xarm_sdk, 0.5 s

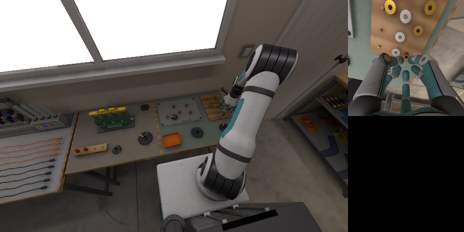R 501 -325 78, 0 0 -100, -59 -81 0, 26, tips 0 -21 146, 19 -6 147, 12 17 147, -12 17 146, -19 -6 147. Base. Head -12 56. Camera 12 170 854, 55 -12 -83, -21 -98 0
arm.set_servo_cartesian([500.6, -325.3, 77.7, -179.9, 0.1, -36.1])
arm.set_gripper_position(139)
arm.move_thumb(0.0, -20.7, 146.4)
arm.move_index(19.5, -6.1, 146.8)
arm.move_middle(12.5, 16.9, 146.9)
arm.move_ring(-12.5, 17.1, 146.2)
arm.move_little(-19.3, -5.9, 146.8)
base.move(0.0, 0.0, 0.0)
head.move(-11.9, 56.0)

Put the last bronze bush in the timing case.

arm.set_servo_cartesian([501.5, -325.9, 36.9, -179.9, 0.1, -36.1])
arm.move_thumb(0.0, -20.6, 146.3)
arm.move_index(20.1, -6.4, 146.4)
arm.move_middle(12.3, 16.9, 146.9)
arm.move_ring(-12.5, 16.9, 146.2)
arm.move_little(-20.0, -6.1, 146.9)
head.move(-12.1, 56.1)
